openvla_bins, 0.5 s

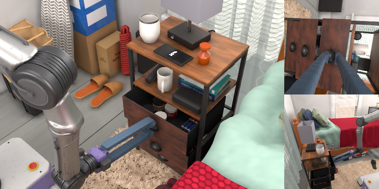R 24 138 1377, 65 -33 69, 12 -84 -52, 21. Camera 1102, -4 -74 -67

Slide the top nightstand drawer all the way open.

76 169 86 128 128 128 1
